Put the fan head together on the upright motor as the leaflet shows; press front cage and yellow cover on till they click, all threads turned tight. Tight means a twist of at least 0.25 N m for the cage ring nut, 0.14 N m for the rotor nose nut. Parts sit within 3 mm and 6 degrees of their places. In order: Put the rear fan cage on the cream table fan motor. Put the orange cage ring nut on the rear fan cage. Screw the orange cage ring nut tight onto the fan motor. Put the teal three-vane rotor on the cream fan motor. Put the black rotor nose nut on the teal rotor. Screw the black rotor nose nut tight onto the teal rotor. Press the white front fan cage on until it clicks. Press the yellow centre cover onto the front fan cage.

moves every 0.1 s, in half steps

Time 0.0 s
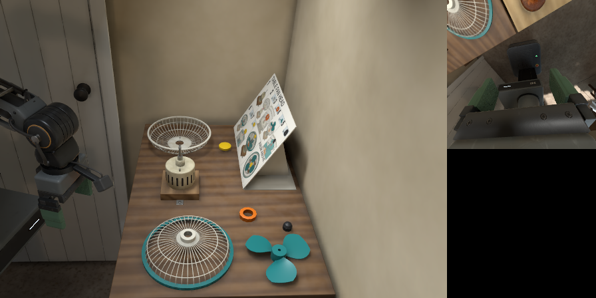C534 R427646402500600500477500403094e347579426

hold
R500496500
R500486500e500486500
R500478500e500476500
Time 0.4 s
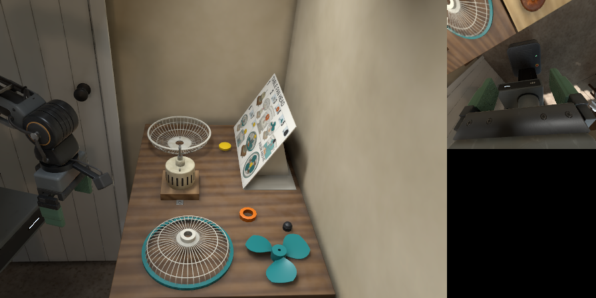C534 R427644402500600500477500403094e347578426

R500482500e500478500
hold
hold
hold
hold
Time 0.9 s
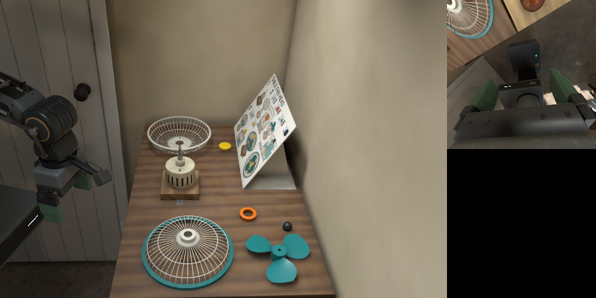C534 R427642402500600500477500403094e347575426

B500500501
B500500506
B501500515
B502500524
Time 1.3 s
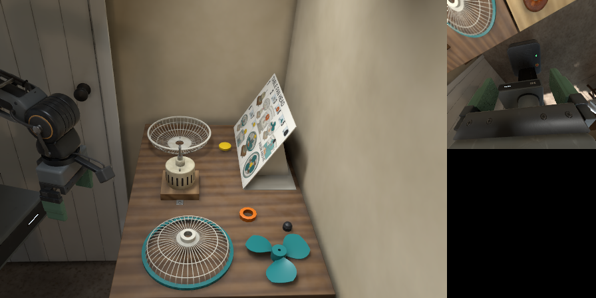C534 R428642404500600500478500402094e348575427

B502500533
B502500540
R499498502 B502500548
B503500554
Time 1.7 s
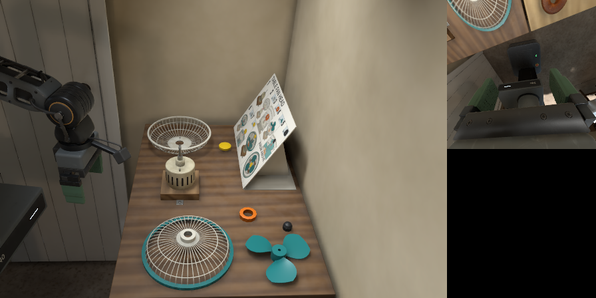C534 R432642419500600500492500400094e349575429

B504500560
B504500565
B504500570
R499500502 B504500574
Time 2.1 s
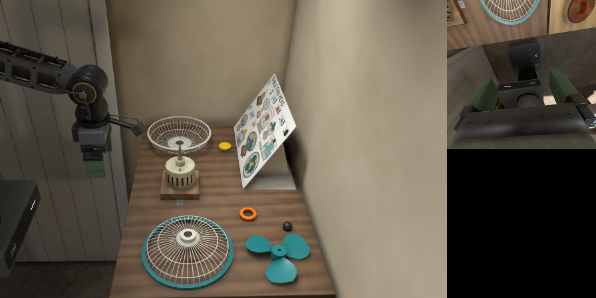C534 R434642441500600500513500401094e351575434

B505500578
B505500581
B505500582
B504500582
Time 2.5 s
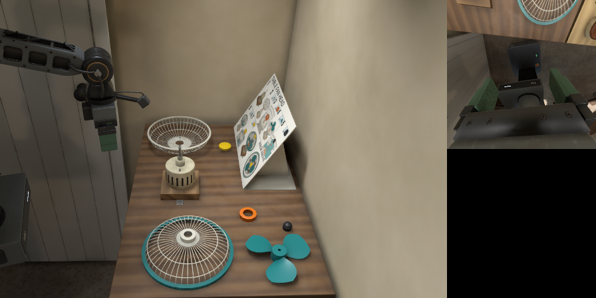C534 R431642467500600500536500407094e352575440

B504500582
B505500581
B505500578
B505500575
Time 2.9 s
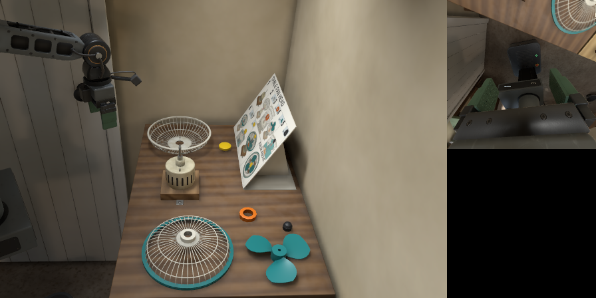C534 R423642489500600500555500417094e351575447

B504500571
B504500566
B504500560
R502500499 B503500554
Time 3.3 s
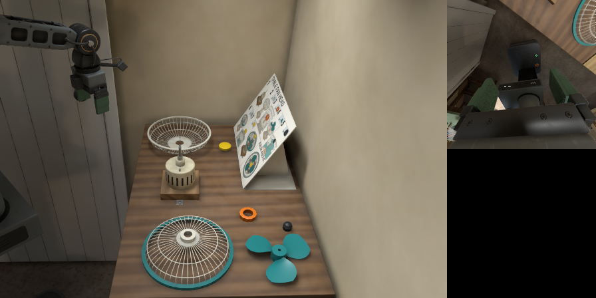C534 R410642510500600500572500431094e349575452

B502500547
B502500539
B502500531
B502500523
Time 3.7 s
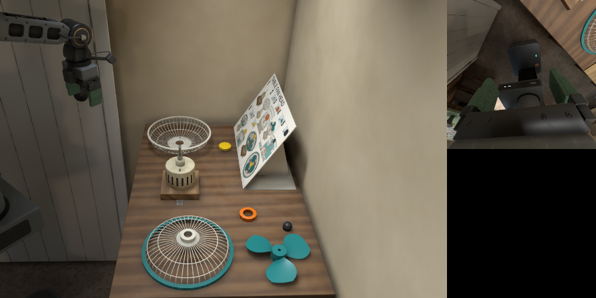C534 R401642518500600500580500440094e347575454

R500500498 B501500514
R502500498
B505500495
B515500483
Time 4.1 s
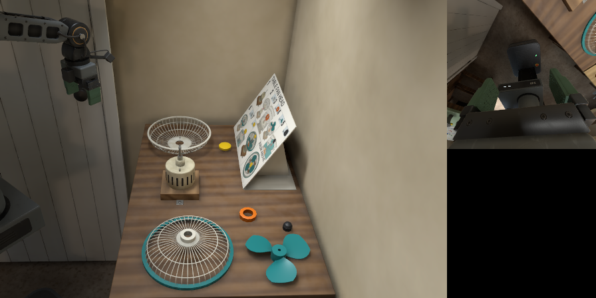C534 R401642519500600500580500441094e348575455

B527499471
R505502503 B537499460
B545498451
B552497442
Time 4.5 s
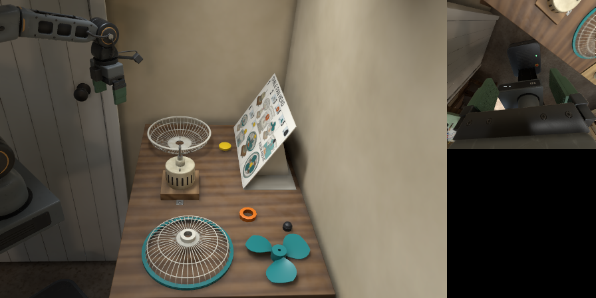C534 R424642523500600500571500430094e359575465

B559497436
R504502499 B563496433
B565496429
B565496429
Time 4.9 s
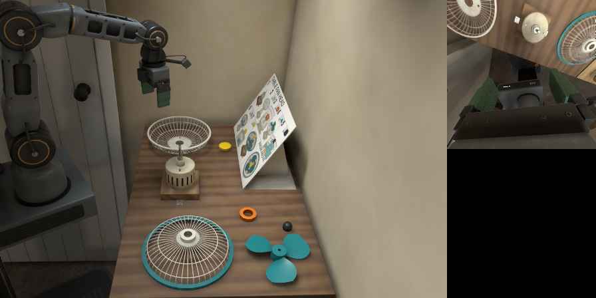C534 R459642522500600500555500416094e383575479

B562496433
B558496436
B552497443
B545498453
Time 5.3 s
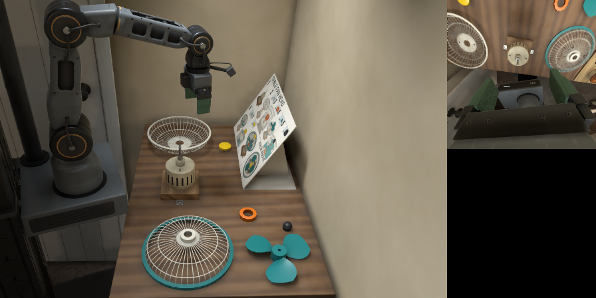C534 R490642516500600500538500408094e408575488

R497498500 B535498463
B525499473
R497498500 B514499486
R496498501
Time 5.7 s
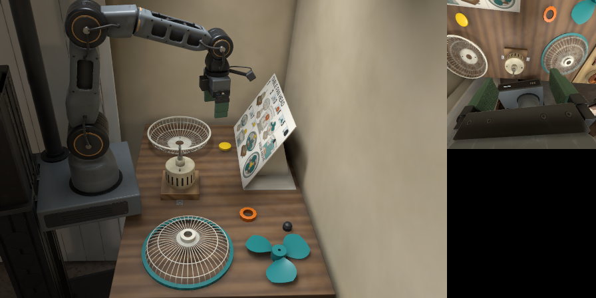C534 R501642512500600500532500405094e420575490

hold
R497500500
hold
hold
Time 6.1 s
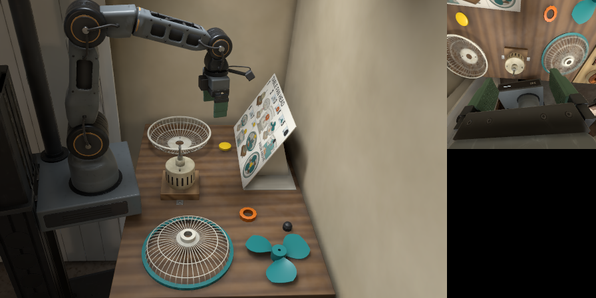C534 R500642512500600500532500405094e419575490

hold
hold
hold
hold
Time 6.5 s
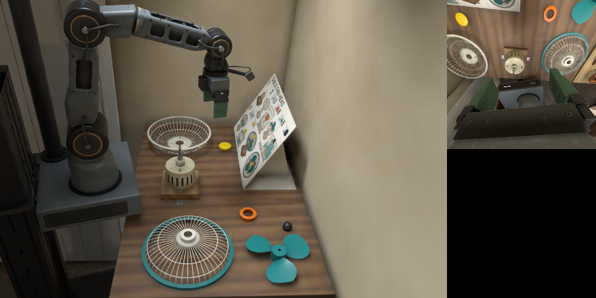C534 R500642512500600500532500405094e419575490

R497514511503496500460 B500500500
R493532528507492502460
R488564549514484506460
R483592564519478509500
